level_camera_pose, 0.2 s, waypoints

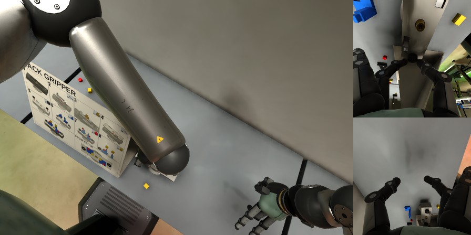R 319 575 -40, 0 100 -1, -52 0 -85, 52, tips 0 -35 145, 23 103 129, 0 34 147, -23 103 129. L -50 631 114, -31 94 15, -44 0 -90, 19, tips 0 19 145, 23 -98 133, 0 -18 147, -23 -102 130. Base. Camera 1582, 11 93 36, 99 -11 0
R580644240500600499448500415052t500500500i500500500m500500500r500500500 L487658279469594515456500410019t500500500i500500500m500500500r500500500 B500500500

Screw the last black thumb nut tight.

R580644240500600499448499415052 L487658279466594500501500400021t500501500i500496496r500499499
